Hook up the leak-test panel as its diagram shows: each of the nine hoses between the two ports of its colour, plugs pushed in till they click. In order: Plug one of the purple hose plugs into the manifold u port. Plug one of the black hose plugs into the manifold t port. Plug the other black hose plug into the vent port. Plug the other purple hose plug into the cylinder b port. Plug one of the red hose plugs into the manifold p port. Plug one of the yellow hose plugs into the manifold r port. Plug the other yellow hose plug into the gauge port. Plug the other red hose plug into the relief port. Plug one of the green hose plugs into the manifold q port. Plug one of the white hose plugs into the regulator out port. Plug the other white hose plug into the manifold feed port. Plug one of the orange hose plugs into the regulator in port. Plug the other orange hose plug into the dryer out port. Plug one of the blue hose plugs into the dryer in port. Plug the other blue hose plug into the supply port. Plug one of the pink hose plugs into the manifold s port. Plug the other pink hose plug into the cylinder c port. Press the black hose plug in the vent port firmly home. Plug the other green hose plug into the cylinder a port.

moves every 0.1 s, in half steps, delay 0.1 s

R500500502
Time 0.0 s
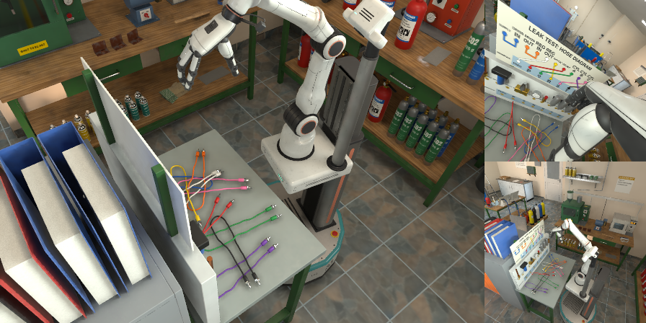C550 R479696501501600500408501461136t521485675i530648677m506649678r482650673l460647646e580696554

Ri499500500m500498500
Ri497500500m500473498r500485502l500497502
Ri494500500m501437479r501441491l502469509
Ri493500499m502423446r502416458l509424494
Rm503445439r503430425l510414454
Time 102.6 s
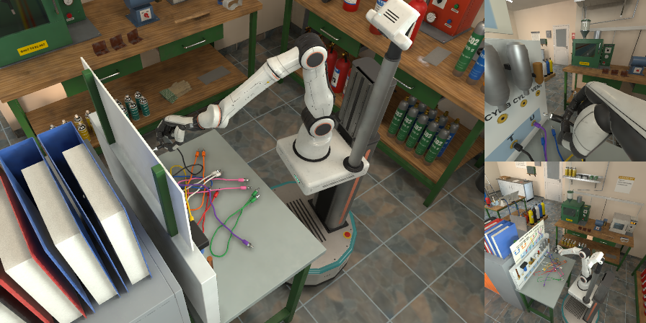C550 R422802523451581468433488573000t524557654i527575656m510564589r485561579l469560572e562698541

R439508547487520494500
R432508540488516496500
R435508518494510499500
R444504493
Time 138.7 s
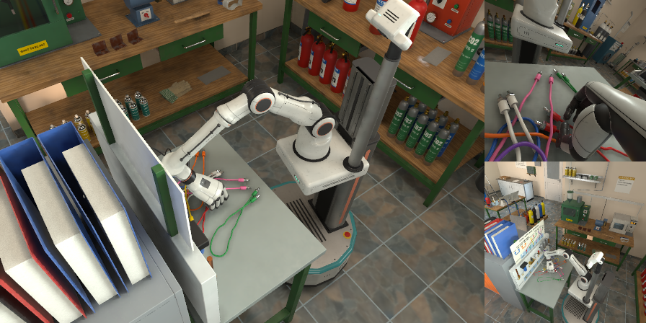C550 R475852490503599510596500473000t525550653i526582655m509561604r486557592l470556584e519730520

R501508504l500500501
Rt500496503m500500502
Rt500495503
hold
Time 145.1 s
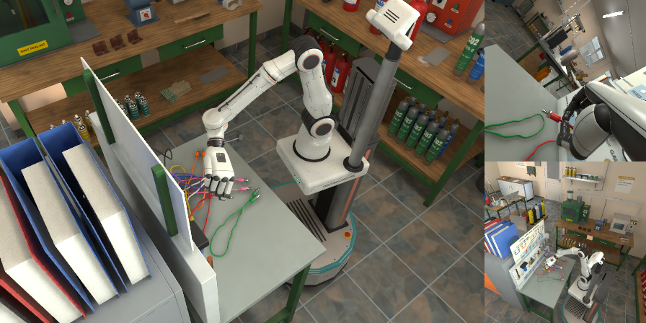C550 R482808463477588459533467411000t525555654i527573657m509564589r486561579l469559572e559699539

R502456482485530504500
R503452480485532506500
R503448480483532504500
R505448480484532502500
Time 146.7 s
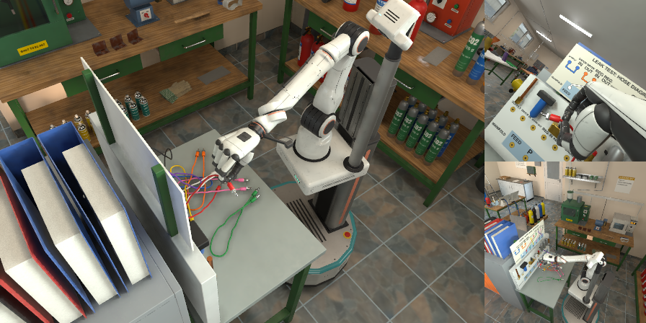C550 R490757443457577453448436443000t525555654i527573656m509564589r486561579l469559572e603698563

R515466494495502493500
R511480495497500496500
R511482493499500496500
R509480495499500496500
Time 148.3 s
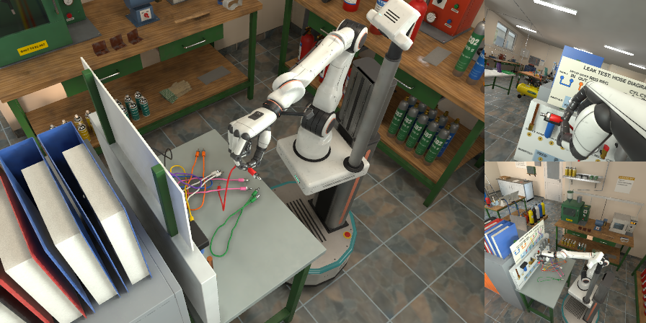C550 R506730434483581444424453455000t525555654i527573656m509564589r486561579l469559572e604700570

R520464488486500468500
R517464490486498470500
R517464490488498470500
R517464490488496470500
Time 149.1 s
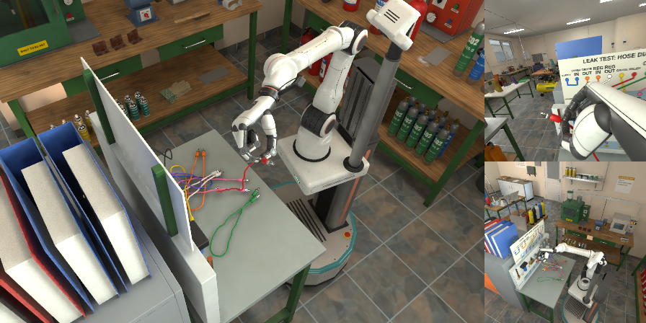C550 R517714428521567429411484458000t525555654i527573656m509564589r486561579l469559572e602699564

R516464486486490472500
R516460484484490472500
R519454480483488474500
R523446477483484478500
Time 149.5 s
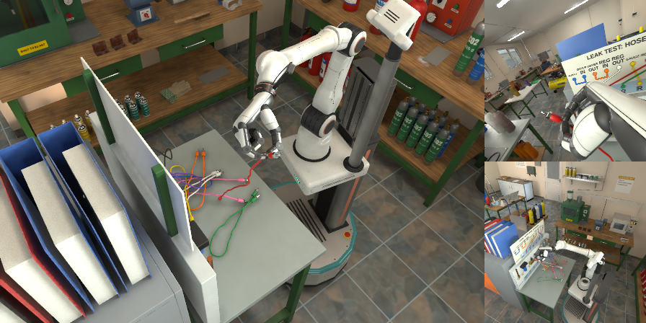C550 R522705424540552425412498452000t524555654i527573656m509564589r486561579l469559572e599697560

R523444475484484484500
R523446475485486490500
R521454481489490494500
R514468488492494499500
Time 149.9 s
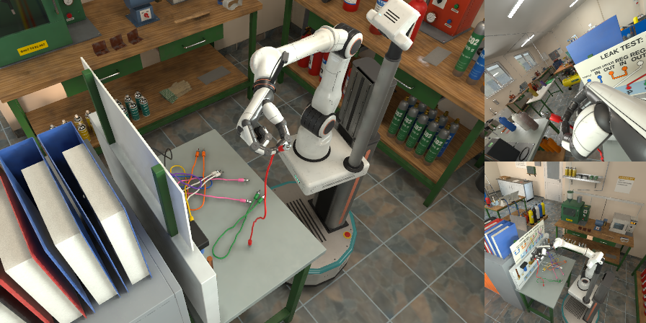C550 R528692418553540425418501443000t524555654i527573656m509564589r486561579l469559572e594696555

R507482495
R502492500
hold
hold
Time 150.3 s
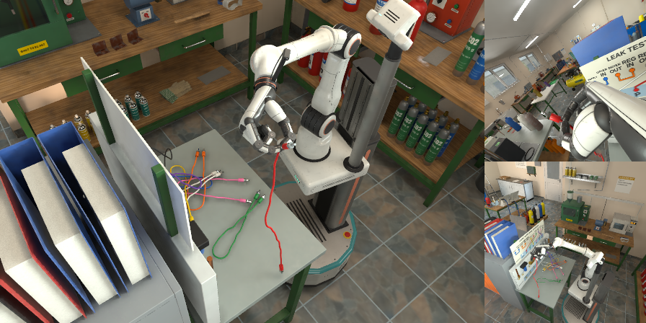C550 R529689416554538425419500441000t524555654i527573656m509564589r486561579l469559572e593696554

R500498502
hold
hold
hold
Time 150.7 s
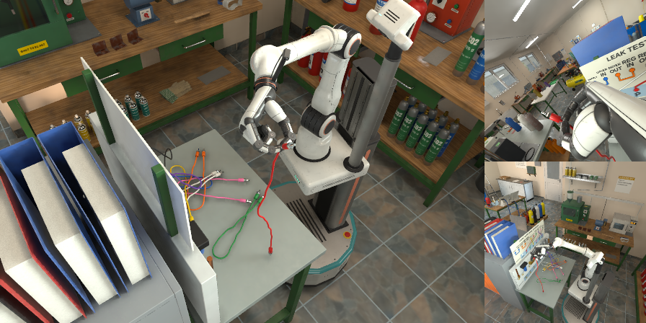C550 R529689416554538425419500442000t524555654i527573656m509564589r486561579l469559572e593696554

hold
R499498504
hold
R499498504
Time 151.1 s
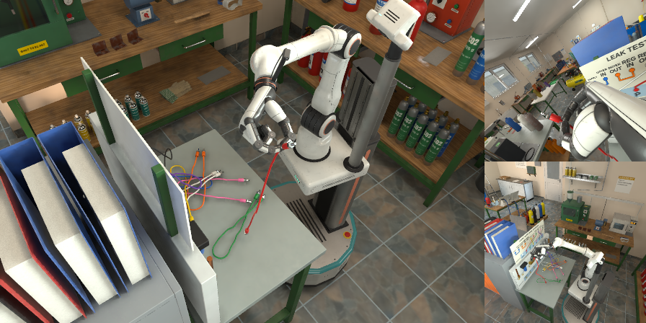C550 R529689416554538425419500442000t524555654i527573656m509564589r486561579l469559572e593696554

hold
hold
hold
hold
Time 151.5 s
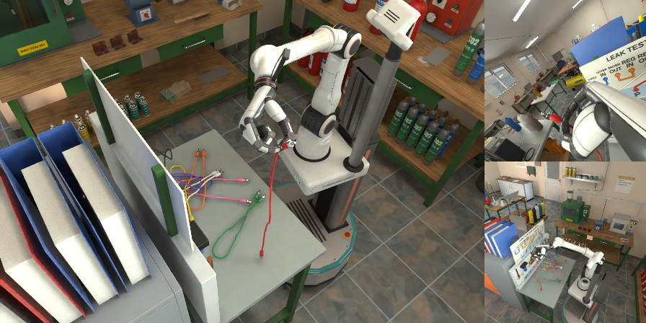C550 R529689416554538425419500442000t524555654i527573656m509564589r486561579l469559572e593696554

hold
hold
hold
hold
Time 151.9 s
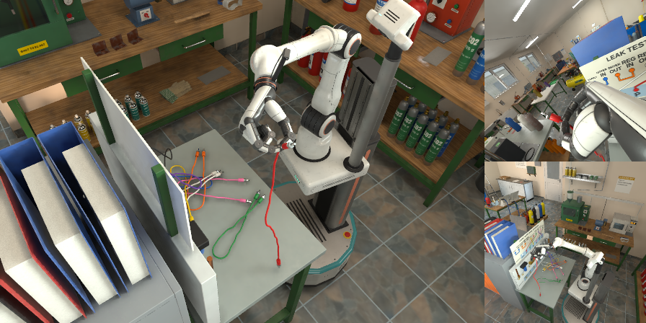C550 R529689416554538425419500442000t524555654i527573656m509564589r486561579l469559572e593696554

hold
hold
hold
hold
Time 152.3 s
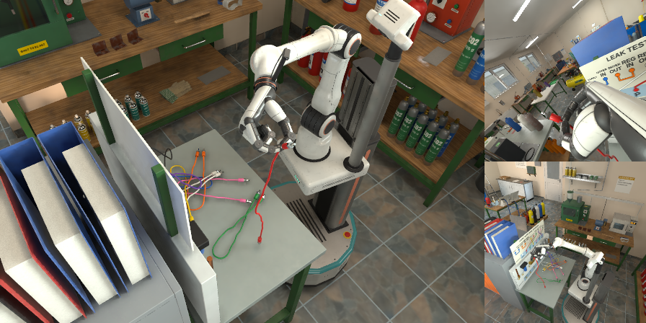C550 R529689416554538425419500442000t524555654i527573656m509564589r486561579l469559572e593696554

hold
hold
hold
hold
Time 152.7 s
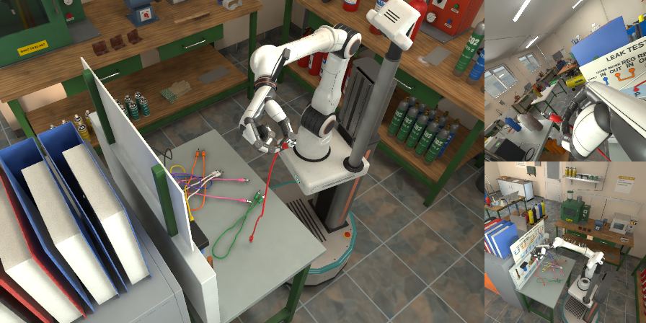C550 R529689416554538425419500442000t524555654i527573656m509564589r486561579l469559572e593696554

hold
hold
hold
hold
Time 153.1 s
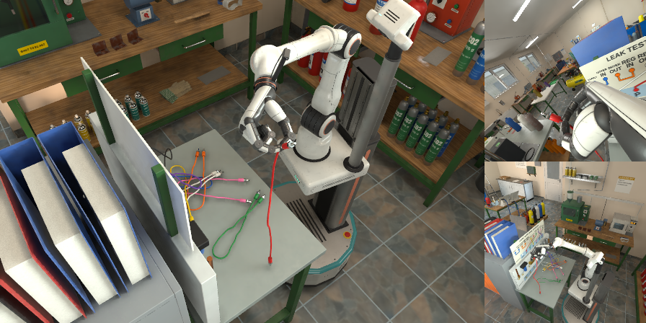C550 R529689416554538425419500442000t524555654i527573656m509564589r486561579l469559572e593696554

hold
hold
hold
hold
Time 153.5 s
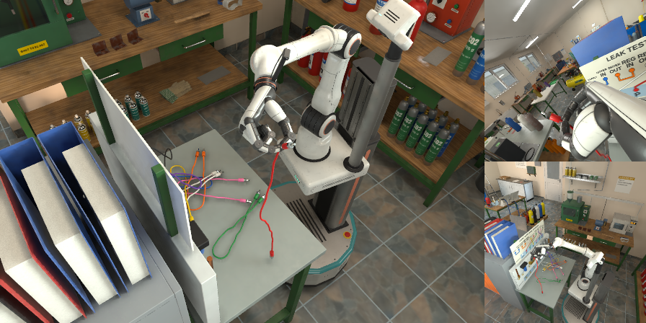C550 R529689416554538425419500442000t524555654i527573656m509564589r486561579l469559572e593696554

hold
hold
hold
hold
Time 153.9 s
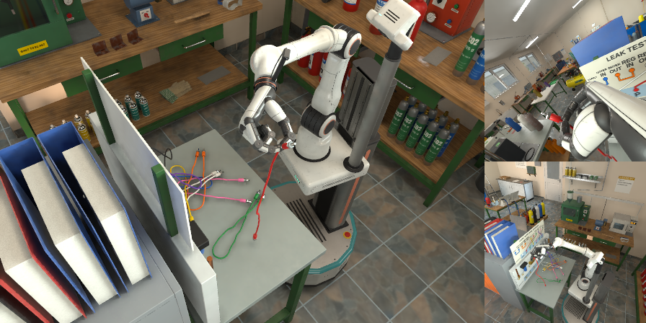C550 R529689416554538425419500442000t524555654i527573656m509564589r486561579l469559572e593696554

hold
hold
hold
hold
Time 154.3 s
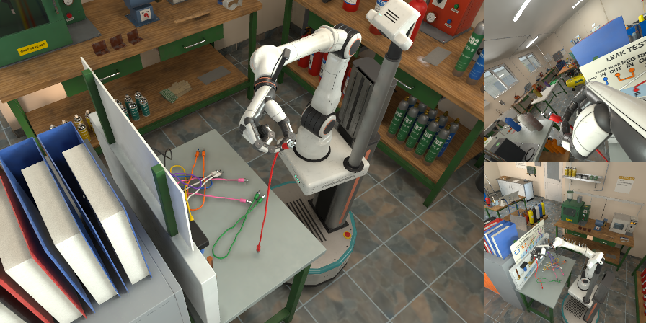C550 R529689416554538425419500442000t524555654i527573656m509564589r486561579l469559572e593696554

hold
hold
hold
hold
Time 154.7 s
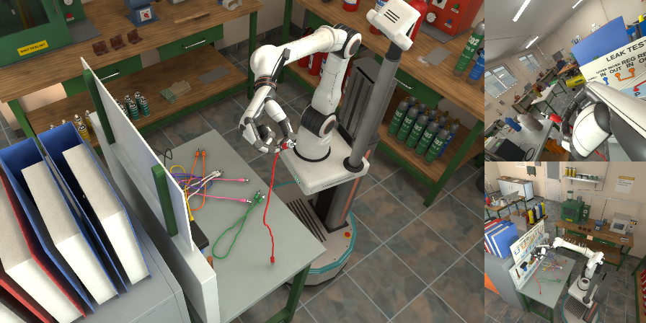C550 R529689416554538425419500442000t524555654i527573656m509564589r486561579l469559572e593696554

hold
hold
hold
hold
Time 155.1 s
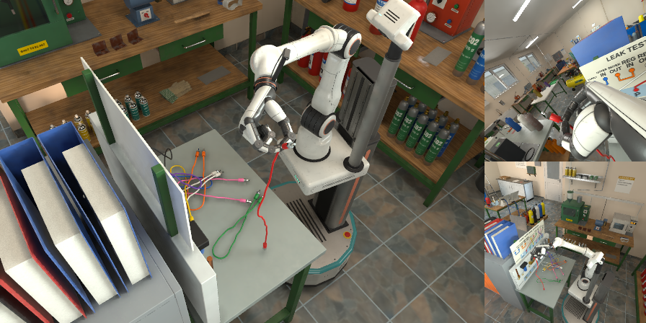C550 R529689416554538425419500442000t524555654i527573656m509564589r486561579l469559572e593696554

hold
hold
hold
hold
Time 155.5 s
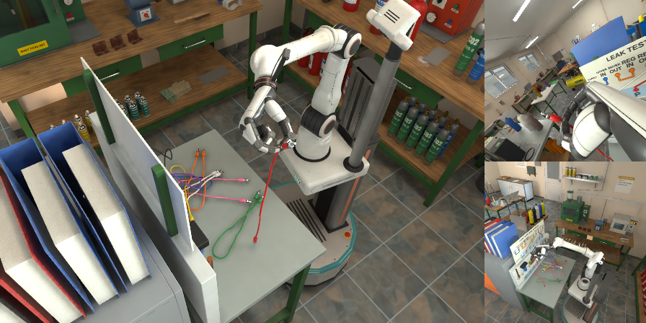C550 R529689416554538425419500442000t524555654i527573656m509564589r486561579l469559572e593696554

hold
hold
hold
hold
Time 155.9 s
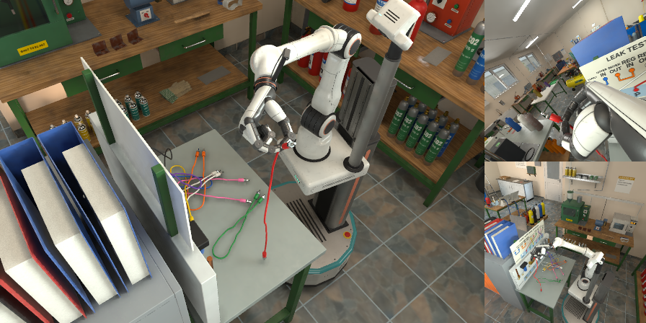C550 R529689416554538425419500442000t524555654i527573656m509564589r486561579l469559572e593696554

hold
hold
hold
hold
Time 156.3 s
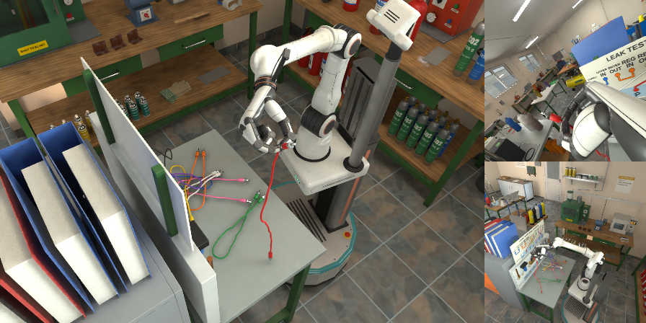C550 R529689416554538425419500442000t524555654i527573656m509564589r486561579l469559572e593696554

hold
hold
hold
hold
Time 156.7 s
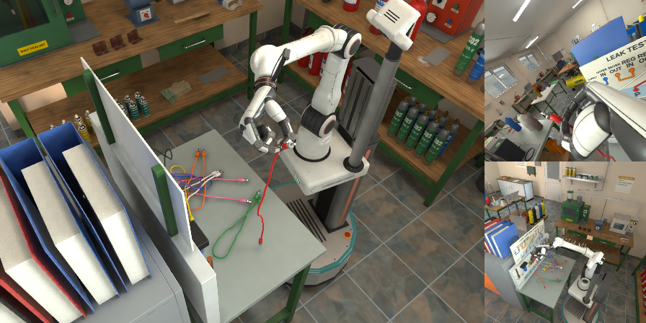C550 R529689416554538425419500442000t524555654i527573656m509564589r486561579l469559572e593696554

hold
hold
hold
hold
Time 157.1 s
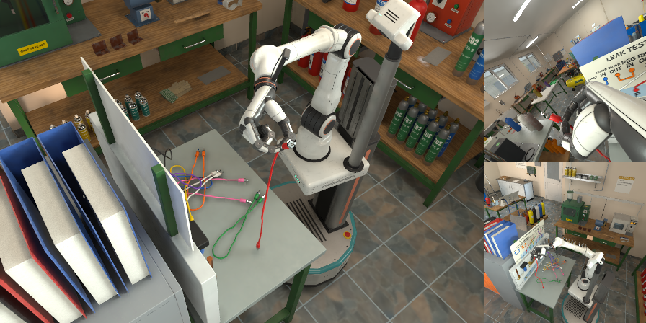C550 R529689416554538425419500442000t524555654i527573656m509564589r486561579l469559572e593696554

hold
hold
hold
hold
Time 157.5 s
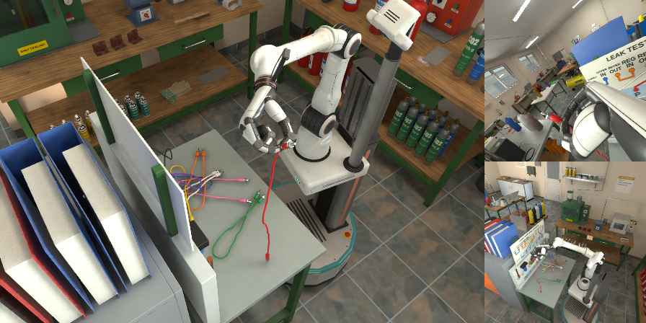C550 R529689416554538425419500442000t524555654i527573656m509564589r486561579l469559572e593696554

hold
hold
hold
hold
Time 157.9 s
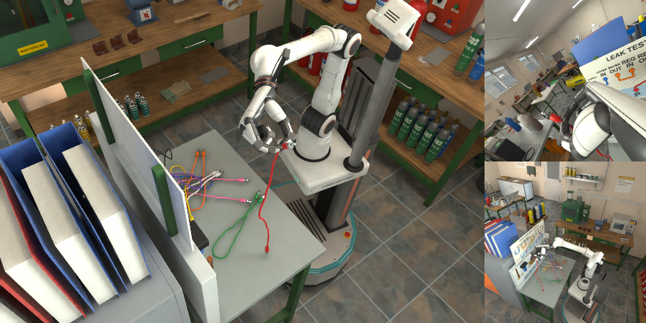C550 R529689416554538425419500442000t524555654i527573656m509564589r486561579l469559572e593696554

hold
hold
hold
hold
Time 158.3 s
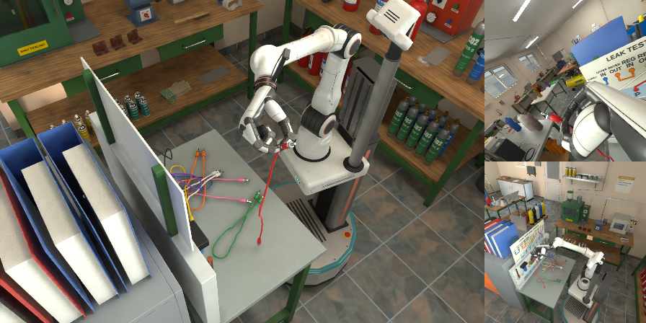C550 R529689416554538425419500442000t524555654i527573656m509564589r486561579l469559572e593696554

hold
hold
hold
hold
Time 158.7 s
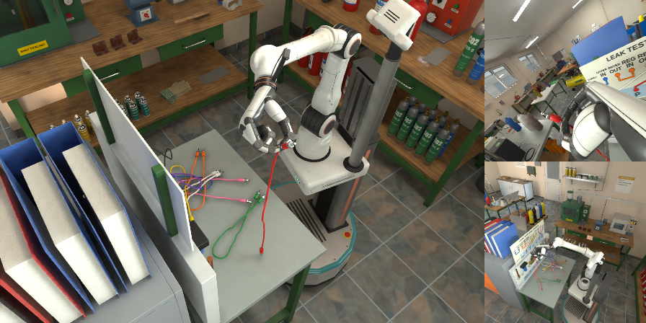C550 R529689416554538425419500442000t524555654i527573656m509564589r486561579l469559572e593696554

hold
hold
hold
hold
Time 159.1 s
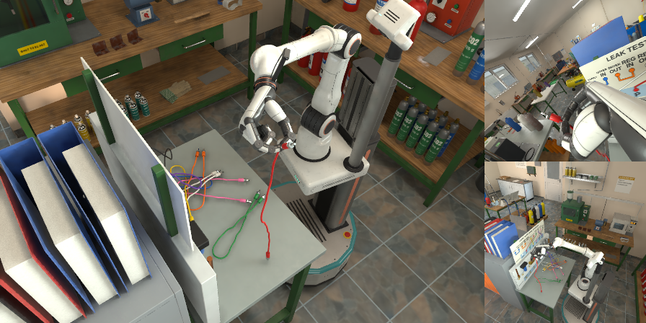C550 R529689416554538425419500442000t524555654i527573656m509564589r486561579l469559572e593696554

hold
hold
hold
hold
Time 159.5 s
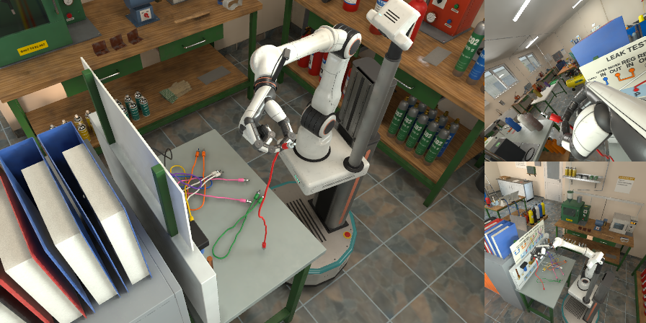C550 R529689416554538425419500442000t524555654i527573656m509564589r486561579l469559572e593696554

hold
hold
hold
hold
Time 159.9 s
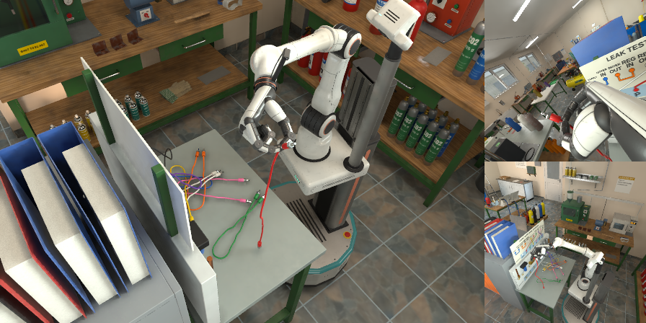C550 R529689416554538425419500442000t524555654i527573656m509564589r486561579l469559572e593696554

hold
hold
hold
hold
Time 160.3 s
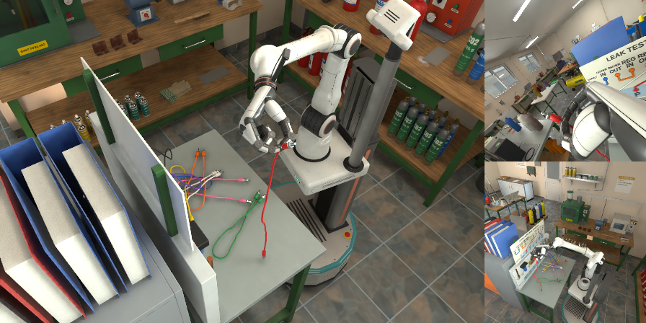C550 R529689416554538425419500442000t524555654i527573656m509564589r486561579l469559572e593696554

hold
hold
hold
hold
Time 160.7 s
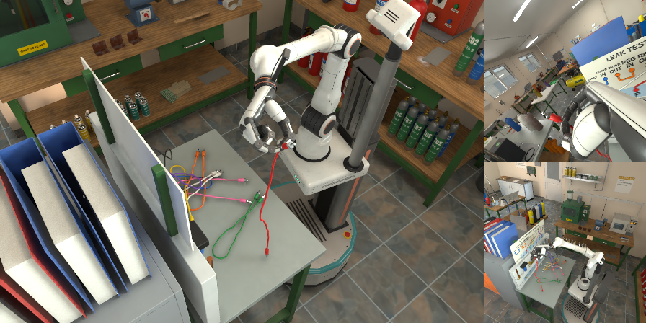C550 R529689416554538425419500442000t524555654i527573656m509564589r486561579l469559572e593696554

hold
hold
hold
hold
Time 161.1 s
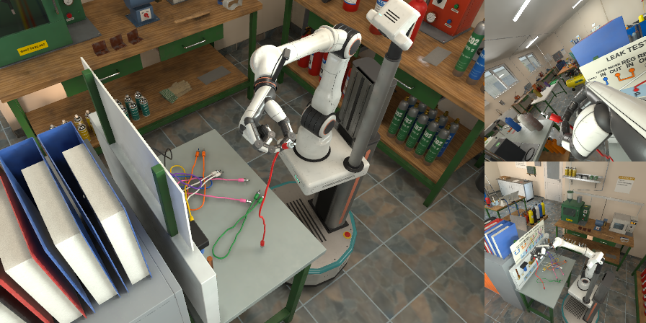C550 R529689416554538425419500442000t524555654i527573656m509564589r486561579l469559572e593696554

hold
R492520513503502496500
R485544522503506492500
R480562532502512488500
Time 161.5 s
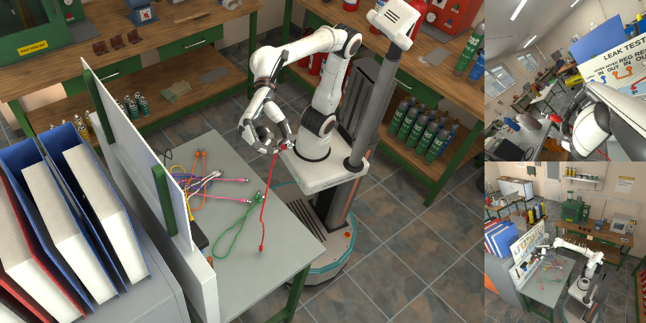C550 R528692418554537425418502443000t524555654i527573656m509564589r486561579l469559572e594696555

R477576537500518484500
R477580539498524482500
R477578537494526481500
R475574537492528481500
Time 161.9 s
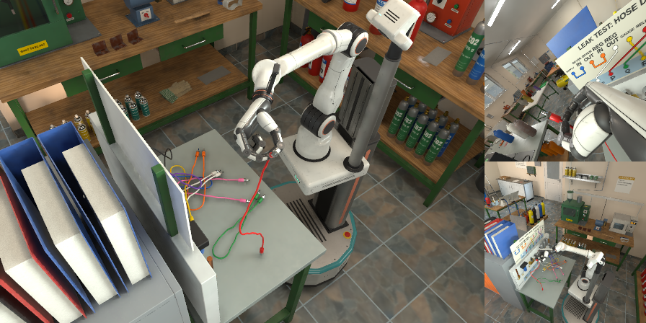C550 R523708425546530416411512455000t524555654i527573656m509564589r486561579l469559572e601698560

R475572535492528483500
R474570533494530483500
R472570529496530481500
R468572526496530481500
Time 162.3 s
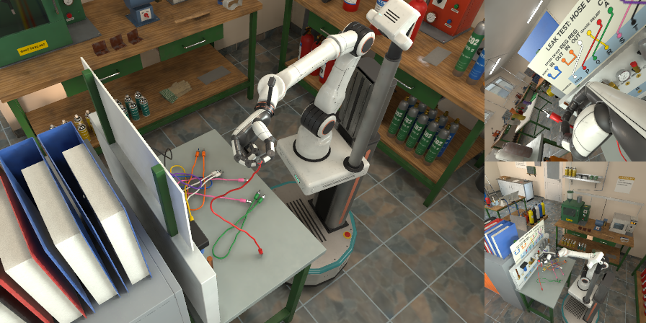C550 R516723432530519406406523475000t524555654i527573656m509564589r486561579l469559572e609700565

R467570524496530483500
R465570522498530484500
R461572519502530484500
R457576517509528491500
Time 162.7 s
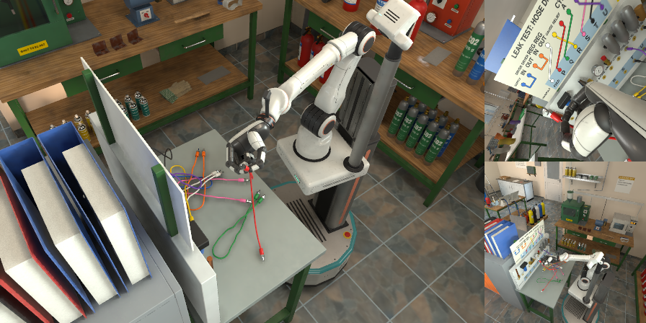C550 R507739436510514401407535495000t524555654i527573656m509564589r486561579l469559572e610702568

R460572513518524500500
R468556510519516507500
R479536505515510508500
R483532504513508508500
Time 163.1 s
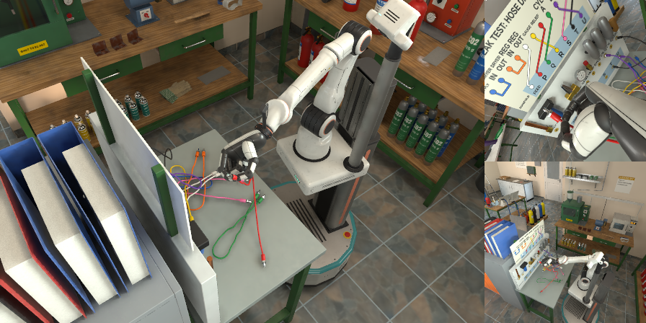C550 R499753439496524403407534513000t524555654i527573656m509564589r486561579l469559572e606700567

R486530502513506508500
R486528502513506508500
R485530504513506506500
R485530506513506506500
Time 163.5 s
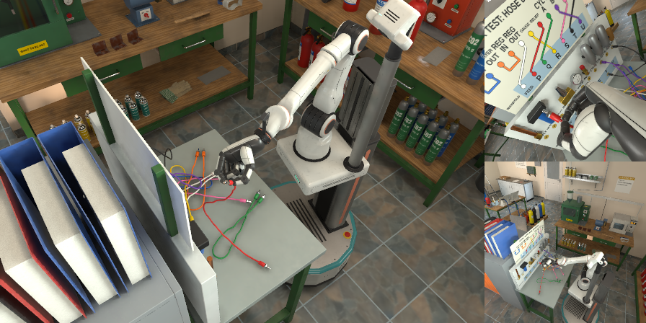C550 R496760440490533406406527520000t524555654i527573656m509564589r486561579l469559572e603699565

R481540508517510506500
R477560509523514507500
R476576513522518503500
R478582515517524494500
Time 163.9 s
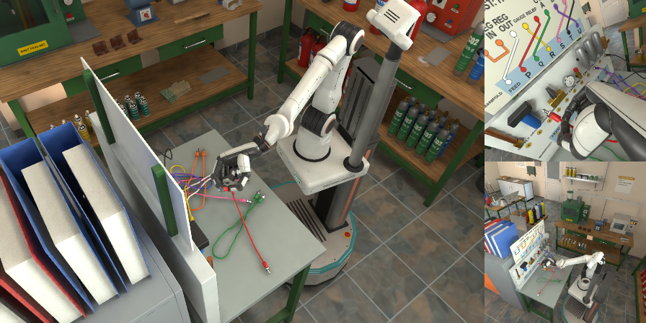C550 R491772442480546413407519531000t524555654i527573656m509564589r486561579l469559572e598697561

R484584518515528490500
R490586517517528490500
R494584513519526490500
R497586510519526490500
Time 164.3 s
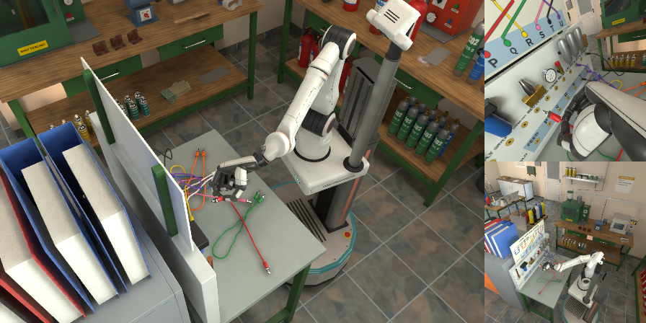C550 R487792446468558425416519551000t524555654i527573656m509564589r486561579l469559572e588695552

R500582502521524493500
R501580494523524493500
R498578484523524495500
R497576473525524497500
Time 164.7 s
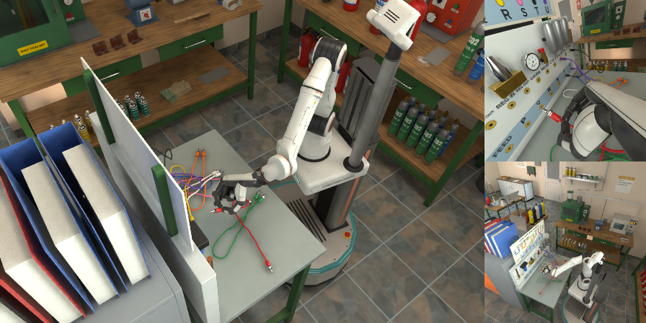C550 R486811447459571443428513569000t524555654i527573656m509564589r486561579l469559572e578696535

R493578463523522497500
R484578454520520499500
R474572450514516500500
R468558451506512499500
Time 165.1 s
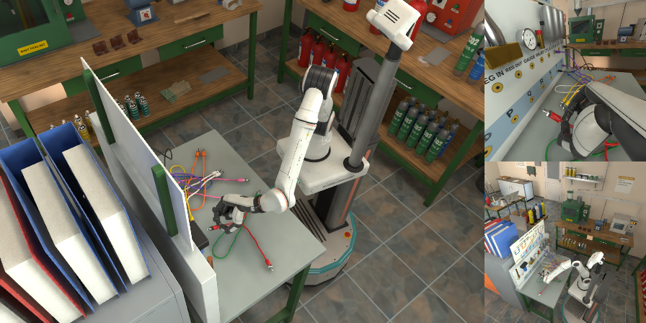C550 R483829439452580463441501581000t524555654i527573656m509564589r486561579l469559572e568705509

R463538459502506500500
R460522467500502502500
R461512471
R463504475
